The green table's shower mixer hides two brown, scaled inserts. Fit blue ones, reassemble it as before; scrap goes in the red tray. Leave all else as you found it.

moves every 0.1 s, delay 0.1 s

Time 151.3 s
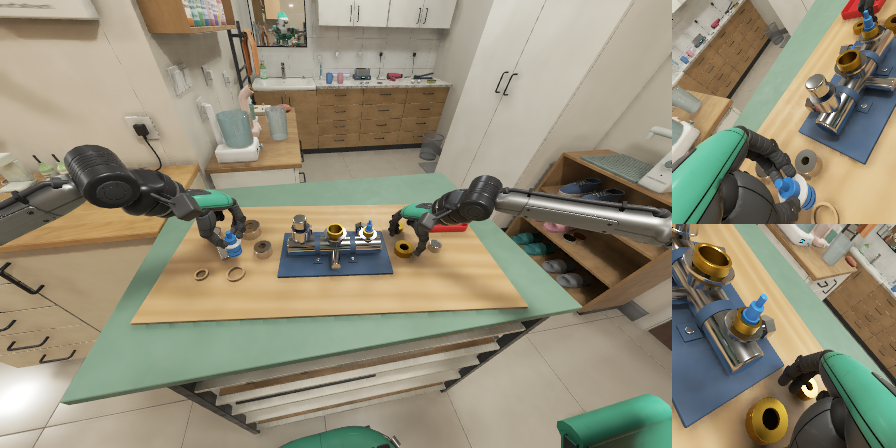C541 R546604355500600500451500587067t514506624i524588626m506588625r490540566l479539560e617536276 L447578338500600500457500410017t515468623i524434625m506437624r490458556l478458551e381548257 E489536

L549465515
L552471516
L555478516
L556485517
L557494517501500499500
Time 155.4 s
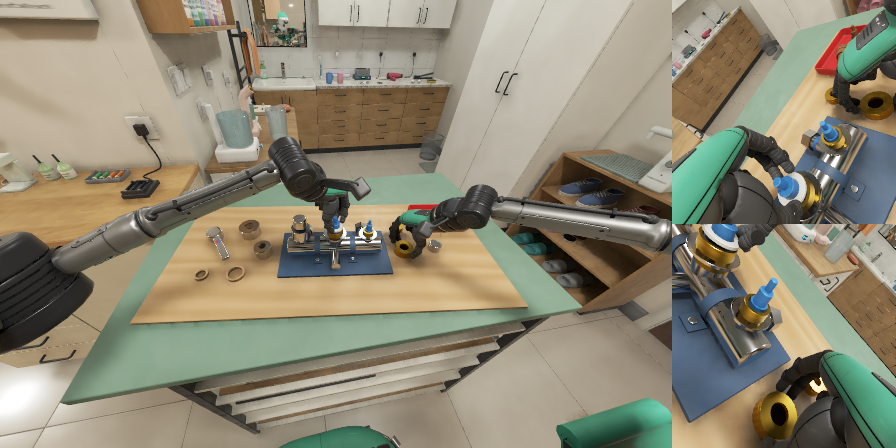C541 R546609354500600500451500587046t515517624i524578626m506577625r490540566l479539560e616537277 L498586352502600500456501410039t515478625i524423626m506425625r490459561l478459553e414552286 E489536

Rt501507499i500498499m500498499r500500498l500500498 L500499500500502500500t500514499m500487499r500500502
Rt501514497i499496499m500496498r500500497 L500493500i499497499m500496499r500500502l500500502
Rt501516497i499494499m500494498l501500497 L499487500m500501500
R500500500t501516497i499492499m500491498r500500497 L500479500r500500502l500500502
R500499500i499491499r500500497l501501497 L498473501l500500502
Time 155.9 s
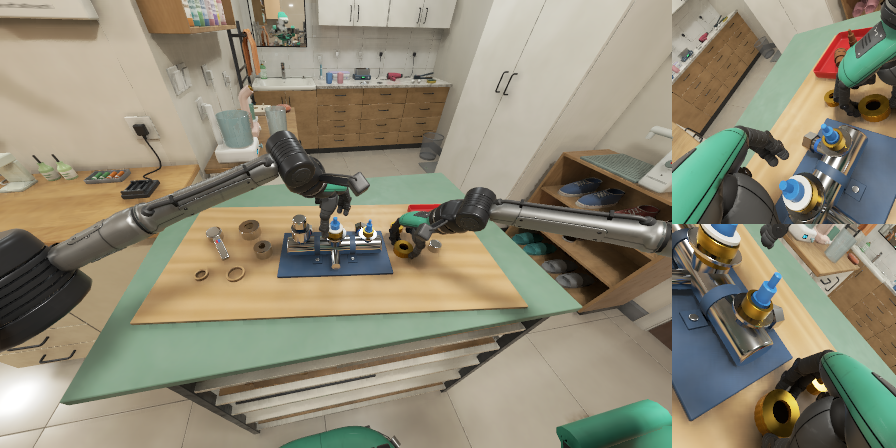C541 R546610354500600500451500587042t515520624i524577625m506576624r490540563l479539557e616537277 L498582352502600500454501411075t515498624i524409625m506408625r490460565l478460558e414551287 E489536

R500493500 L492466503500499500500e498481503
R500486500500498500500r500500497l500500498 L482463506
R500475500500493500500l500500498 L466469510500499501500l501501501
R499468500500486500500t500516497r500501497l500500498 L452481514
R497460500500474499500 L445494516
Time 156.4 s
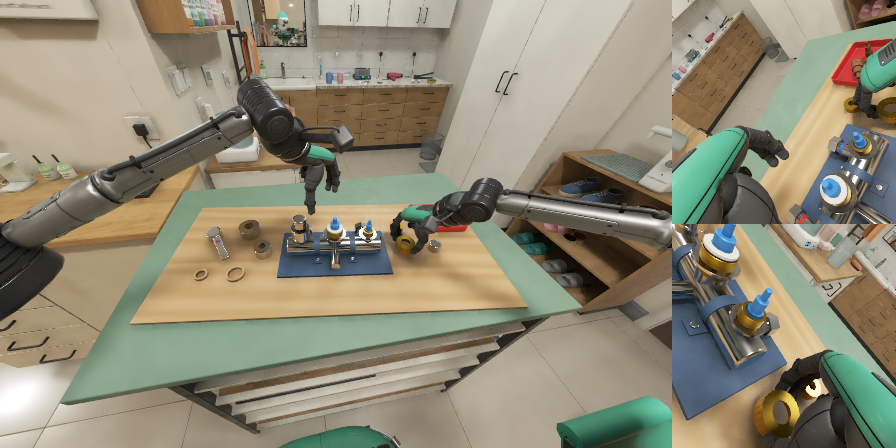C541 R546602354500600500443500582042t515519624i524576625m506576625r490540559l479540553e617536275 L486567356501600500455501410075t515498624i524409625m506409625r490460566l479461560e408544286 E489536

R495456500500463499500l500501498 L444503517
R489453500500453500500 L445512517500499501500
R483454500500448501500t501516497r500501499 L446517517
R474458499499445500500e472487541 L447524516e482507485
R467463499499444500500e462485548 L449528515500499500500e484508485
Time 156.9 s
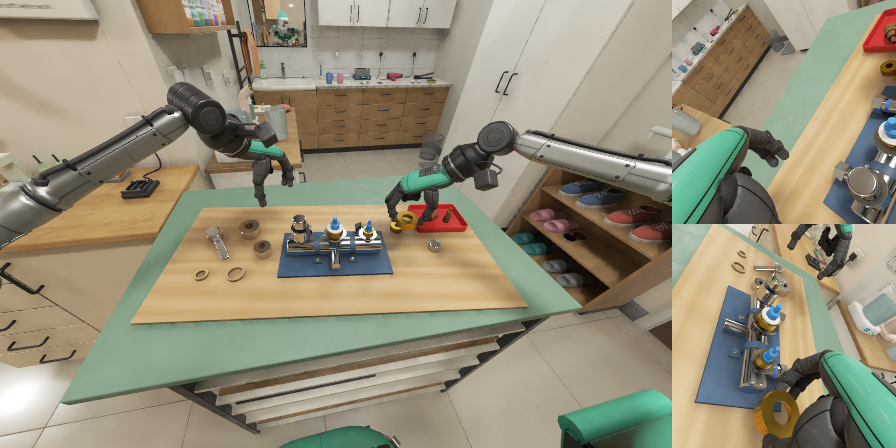C541 R540580354500600500402500518042t515519624i524576625m506576625r490542557l478541551e611532285 L459573365501600500456500410075t515498624i524409625m506409625r490460566l479461560e398547278 E489536

R460469498500444499500r499501499l500501499e452486551 L453535513e488511487
R456476498500444499500e443490550 L458540512e492514489
R453484497499445499500e433494548 L467544509500499501500
R451491497499445499500e425496542 L476544506
R451500497500445499500e419496534 L486537503
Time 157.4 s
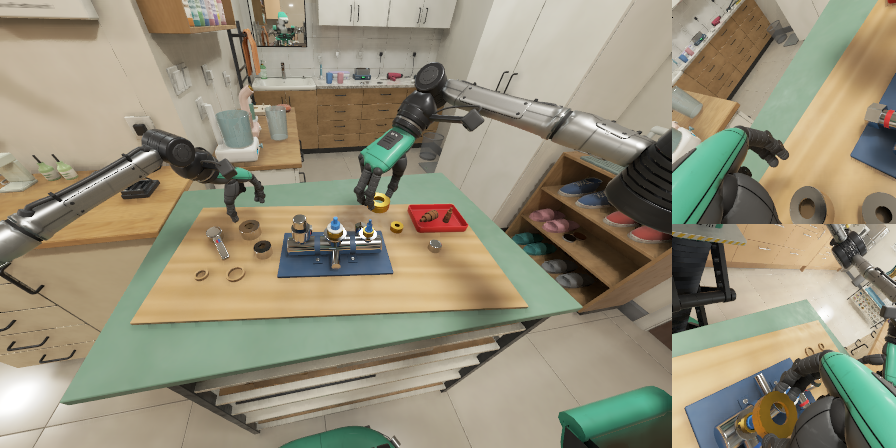C541 R519569353500600500429500430041t515519624i524576625m506575625r490542556l478542551e583527308 L441593370500600499457500410075t515498624i524409625m506409625r490460566l479461560e394553273 E489536

R452505497500445499500e415498524 L493525502
R459514497500448499500e420502514 L499513500
R468521497500451499500e429499505
R481525499501459499500e449495499
R492526500501469499500e468498497
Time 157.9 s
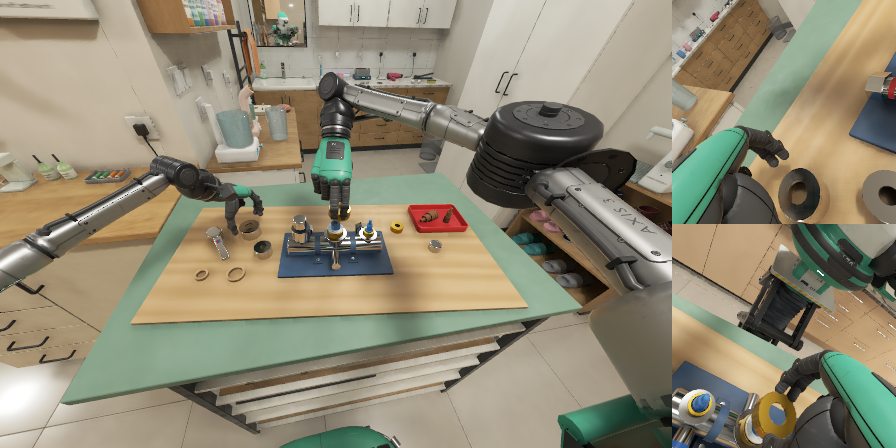C541 R500577352499600499507499400041t515519624i524576625m506575625r490542556l478542551e547526315 L439600371500600500457500410075t515498624i524409625m506409625r490460566l479461560e395556272 E489536

R500524500501482499500e485504500
R501518500501491499500e495505499
R501510500
R500503500
hold
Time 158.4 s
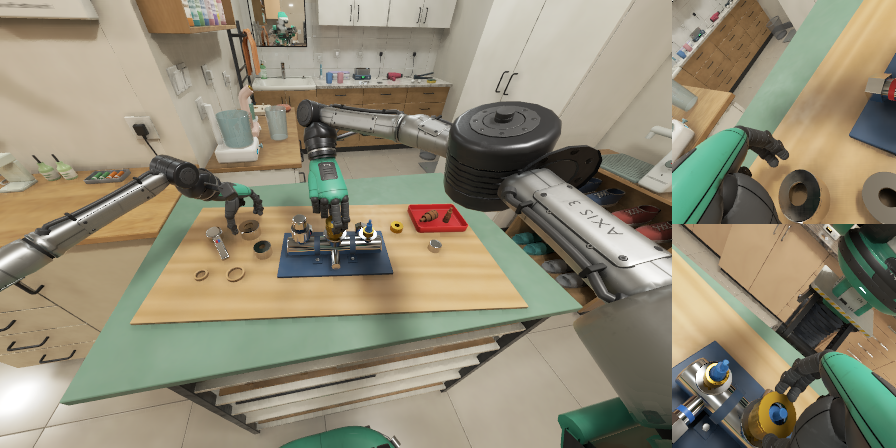C541 R500585352500600500524500403041t515519624i524576625m506575625r490542556l478542551e543528315 L439600371500600500457500410075t515498624i524409625m506409625r490460566l479461560e394556272 E489536

hold
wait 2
R499498499501500498500
R499498499501500497500
R499500499
R500503500
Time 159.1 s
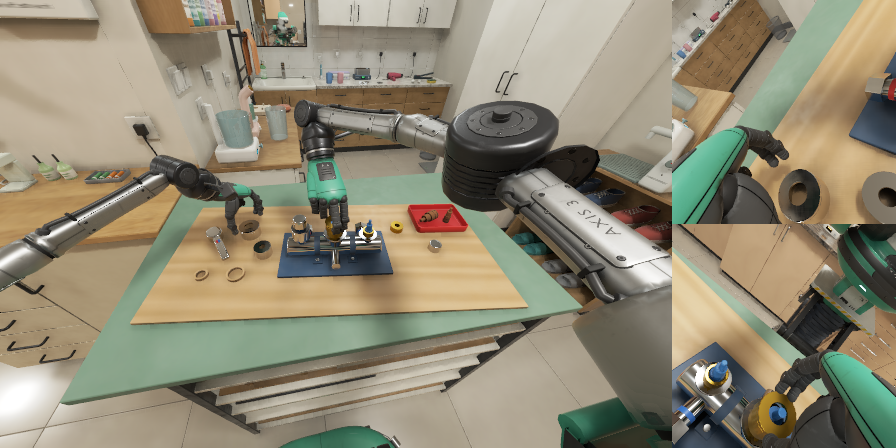C541 R500585352503600501524500403041t515519624i524576625m506575625r490542556l478542551e542527314 L439600371500600500457500410075t515498624i524409625m506409625r490460566l479461560e394556272 E489536

R500504500
R500504500 L500500500
R500504500t502516497m500492499r500501500
R500504500
R500504499
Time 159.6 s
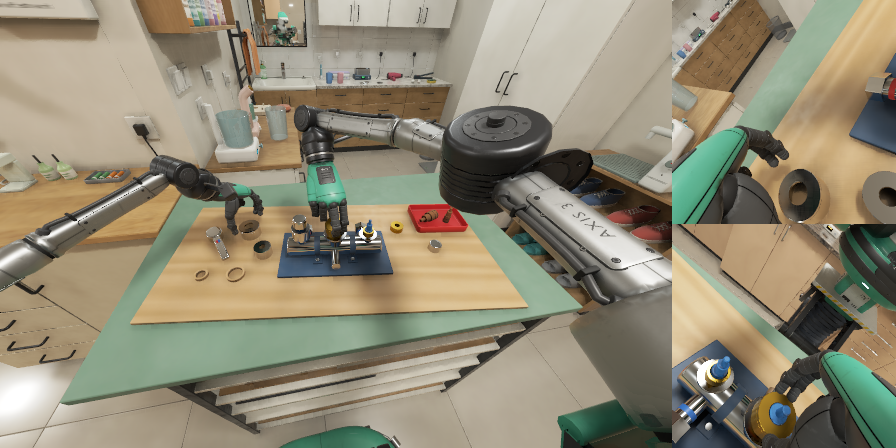C541 R499587352503600501524500403041t515519624i524575625m506575625r490543556l478542551e541529314 L439600371500600500457500410075t515498624i524409625m506409625r490460566l479461560e394556272 E489536

R501504499
R500499500
R500498500
hold
hold
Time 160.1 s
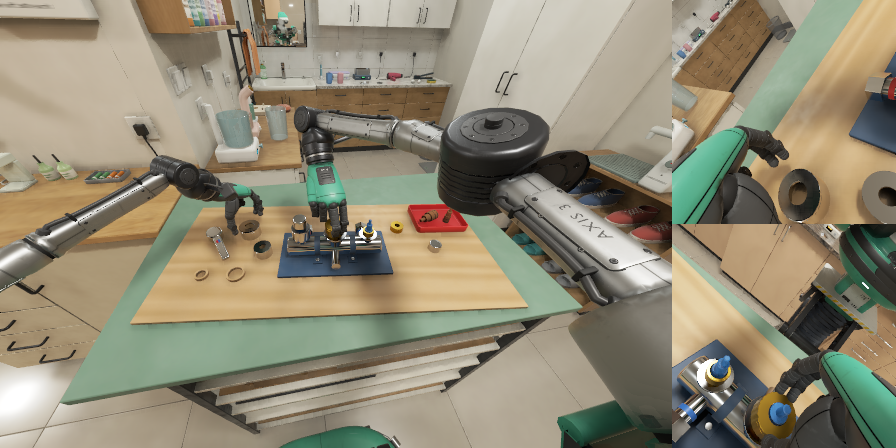C541 R499587352503600501524500403042t515518624i524575625m506574625r490543556l478542551e541529314 L439600371500600500457500410075t515498624i524409625m506409625r490460566l479461560e394556272 E489536

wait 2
Rt501513498i499495499m500496499
R501500499t500504500i500499500m500499500
Rt500499500i500501500m500501500
Rt500499500i500502500m500501500
R500500500t500499500i500502500m500502500
Rt500498500i500503500m500503500
Rt501497500m500504500
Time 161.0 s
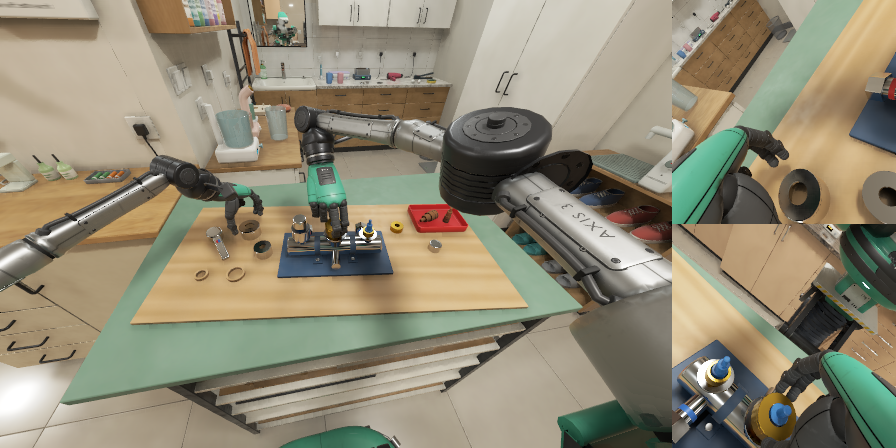C541 R500587352503600501524500403047t515515624i524578625m506577625r490543556l478542551e542529315 L439600371500600500457500410075t515498624i524409625m506409625r490460566l479461560e394556272 E489536

Ri500502500
Rt500499500r500498503l500498504
Ri500501500r500499503l500499503
Rr500498506l501498506
Rr500499504
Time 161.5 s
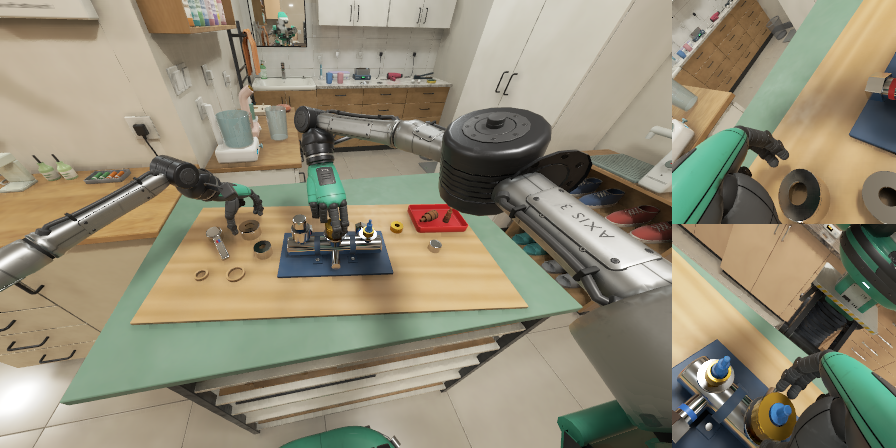C541 R500587352503600501524500403052t515513624i524580625m506580625r490542559l478540554e542529315 L439600371500600500457500410075t515498624i524409625m506409625r490460566l479461560e394556272 E489536

Rl500500503
R501502499500500501500r500500502l500500502
R501504499500500502500r500500502
R501505499500500502500r500500502l501499502
R501503499499500502500r500500502
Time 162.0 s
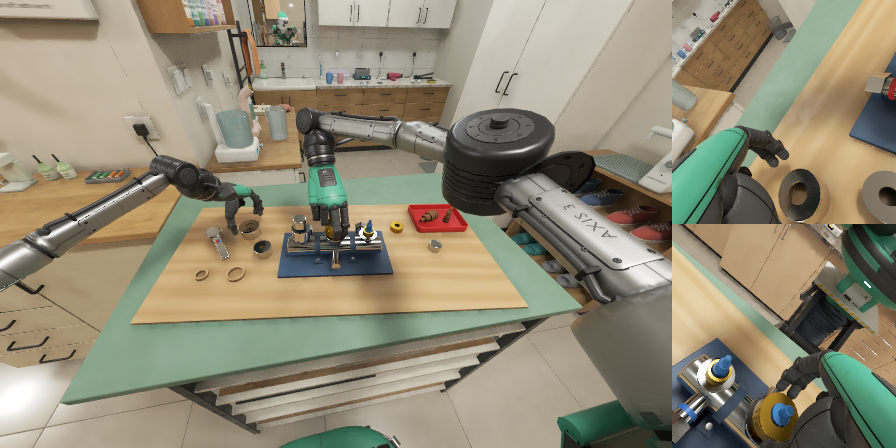C541 R500589352501600501524501403052t515513624i524580625m506580625r490541564l478539558e543530315 L439600371500600500457500410075t515498624i524409625m506409625r490460566l479461560e394556272 E489536

Rr500500502
R500500500
R500500500
hold
Rt500501500m500499500
Rt500505500i500495500m500495500
hold
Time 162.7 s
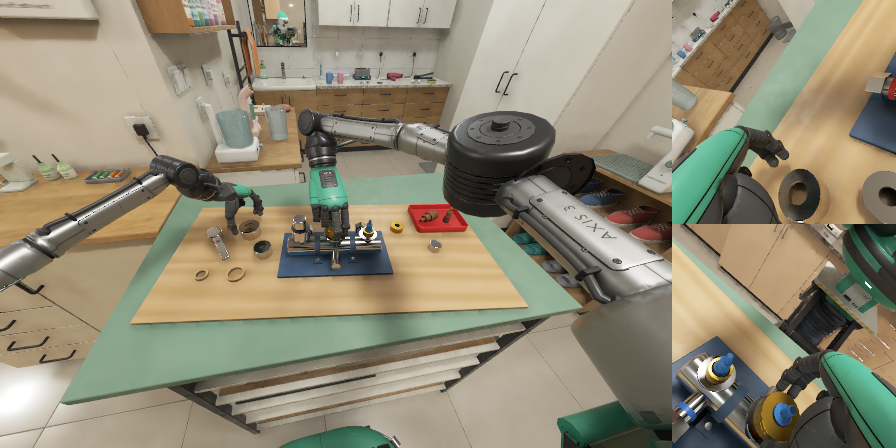C541 R500589352500600500524500403051t515513624i524580625m506580625r490541566l479539559e543530315 L439600371500600500457500410075t515498624i524409625m506409625r490460566l479461560e394556272 E489536

Rt500505500i500495500m500495500
Rt500501500i500499500m500499500
Rt500505499i500499500m500498499
Rt501512498i499496499m500495498r500500497l500501498
Rt501518497i499493499m500493498l501500497
Rr500500497l501500497
Rt501518497i499492499m500492498r500500497l501501498
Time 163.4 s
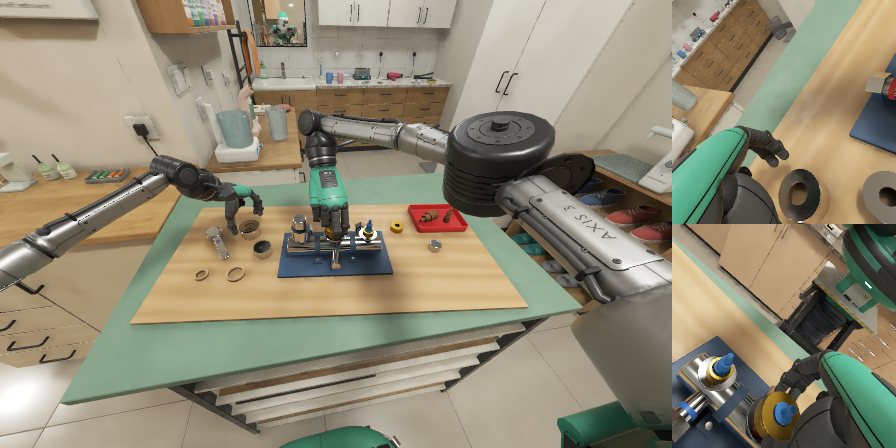C541 R500589352500600500524500403042t515517624i523574625m506574625r490541563l479539557e543530315 L439600371500600500457500410075t515498624i524409625m506409625r490460566l479461560e394556272 E489536

Rl501500498
Rr500500497l500500498
R500500499500501500500l500500498
R500500499500502500500r500501497l500500498
R500501499500503500500
R500501499500512500500r500501497l500501498
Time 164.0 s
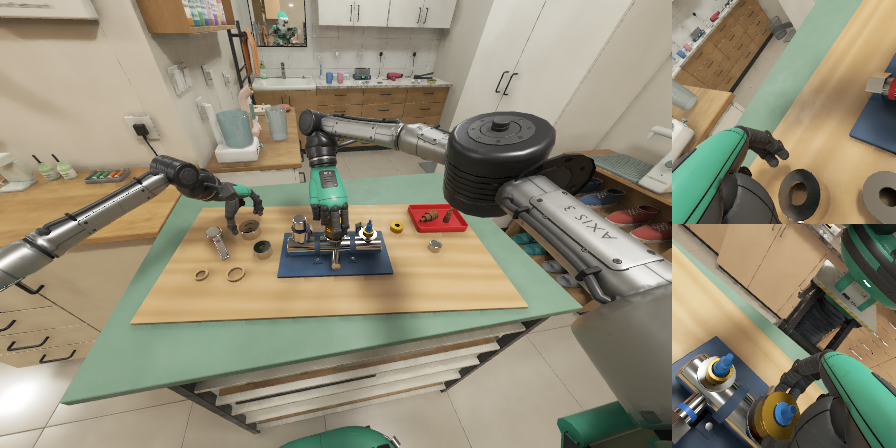C541 R500589352500600500522500402042t515517624i523573625m506574625r490541559l479540553e543530315 L439600371500600500457500410075t515498624i524409625m506409625r490460566l479461560e394556272 E489536

R500501499500525501500
R500501500501540501500e532499502
R500501500501551501500r499501499l500501499
R500501500500558501500e556497496
R500501500500560502500
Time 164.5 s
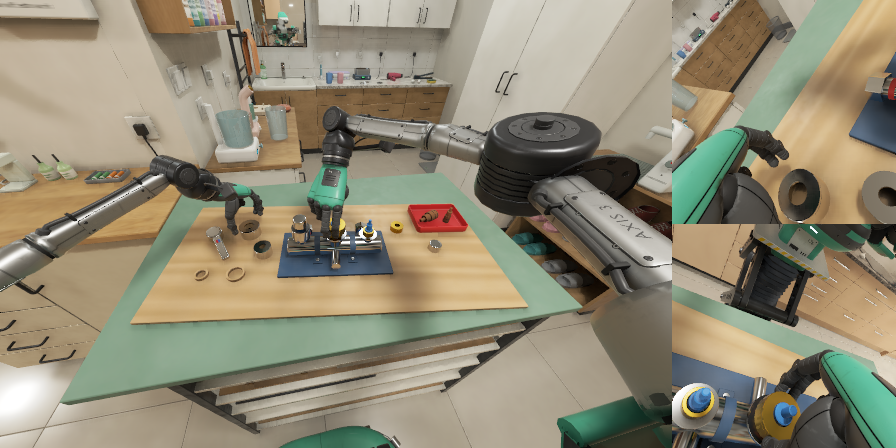C541 R500589352501600501455501411041t514517624i523573625m506573625r490542556l478541551e560530315 L439600371500600500457500410075t515498624i524409625m506409625r490460566l479461560e394556272 E489536

R501501500500560502500e562492485
R501500500500561502500
R501501501500560502500e551485478
R501501501501559502500
R501500500501554502500e527471480 Le500500501
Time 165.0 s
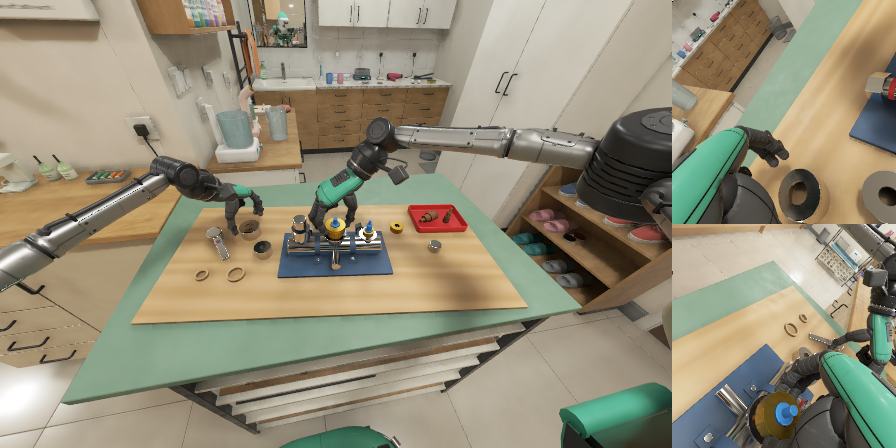C541 R500589353501600500400501491041t514518624i524574625m506574625r489542556l478541551e586524306 L439600371500600500457500410075t515498624i524409625m506409625r490460566l479461560e394556272 E489536

R501500500501547502500e513463483
R501500501500542501500
R501500501500538501500t503517497m500491498r500501500
R502500500501535500500
R502500500500532500500e483470494
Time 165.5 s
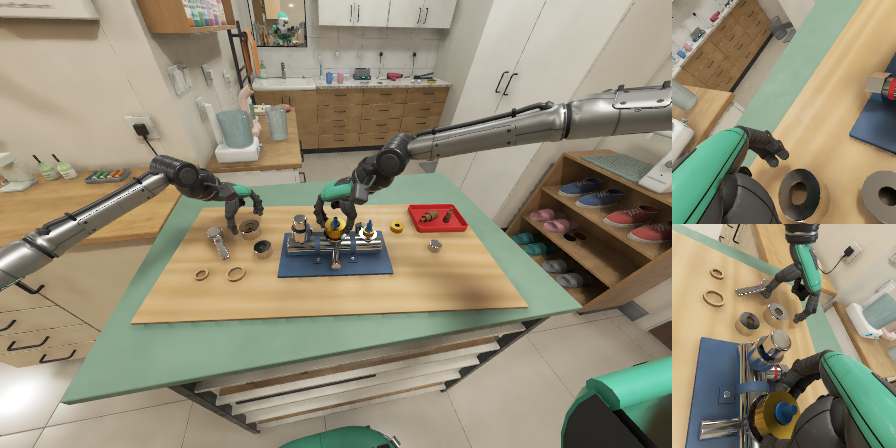C541 R499589353500600500416500554041t515518624i524574625m506575625r490543556l478541551e587508301 L439600371500600500457500410075t515498624i524409625m506409625r490460566l479461560e394556272 E489536

R501501499500532500500e493493500
R501502499500538500500e499514508
R501501499500547501500e498525514
R501501500500555501500t502515497i499490498e484524519
R500501500501559501500
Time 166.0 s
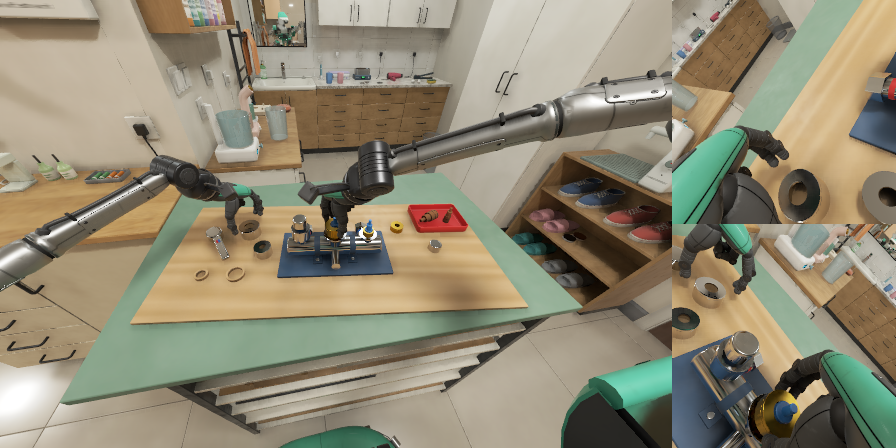C541 R499589353500600500467500595041t516519624i524575625m506575625r490543556l478541551e582505302 L439600371500600500457500410075t515498624i524409625m506409625r490460566l479461560e394556272 E489536

R500501499501560500500
R500501499500561500500e447500515
R500501499500561500500
R500501499500560500500t500517497
R500501499500560500500e454512507
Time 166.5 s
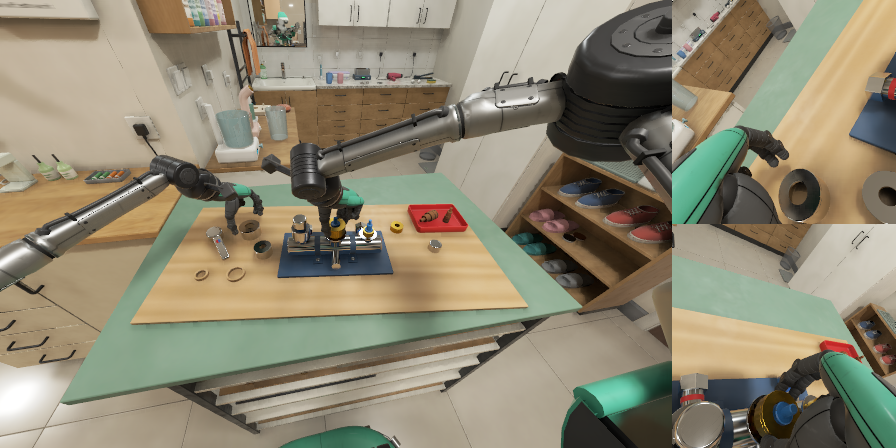C541 R500589353499600501564499577041t516518624i524574625m506574625r490543556l478541551e562509310 L439600371500600500457500410075t515498624i524409625m506409625r490460566l479461560e394556272 E489536

R500501499499560501500
R500501498499555500500e466516503
R500501498499545500500
R500501498499530500500
R500501498499515501500
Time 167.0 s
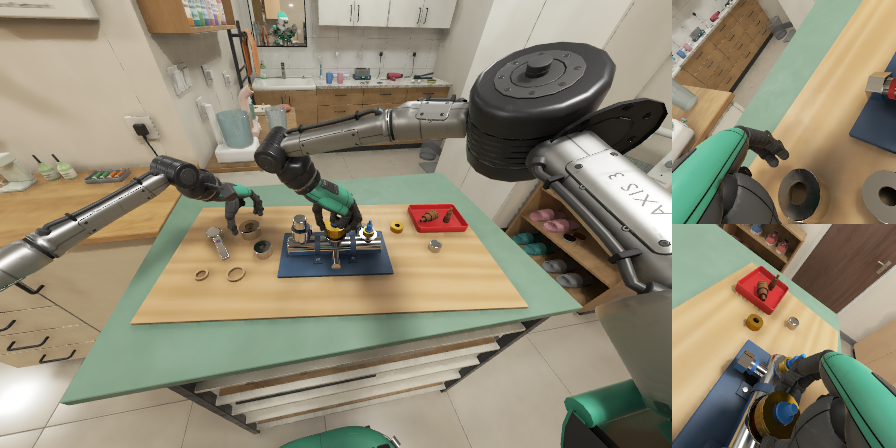C541 R500589352501600501600499494041t515518624i524574625m506574625r490543556l478541551e543518313 L439600371500600500457500410075t515498624i524409625m506409625r490460566l479461560e395556272 E489536

hold
hold
hold
R500501499500499500500t500509499i499496499m500496499
R500500499500498500500t500499500i500499500m500499500
R500500499499495500500i500501500m500501500
